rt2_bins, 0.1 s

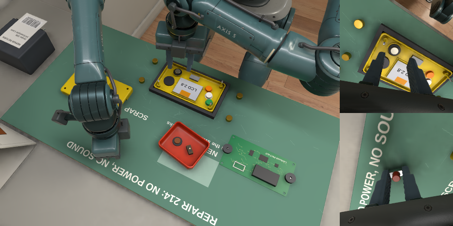R 609 -83 29, -1 0 -100, -84 -54 0, 21. L 346 -47 64, 0 0 -100, -30 95 0, 39. Base. Camera 756 134 617, -43 -22 -88, -46 89 0

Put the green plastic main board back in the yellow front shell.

0 128 128 128 128 128 128 254 136 141 129 128 128 143 158 128 128 128
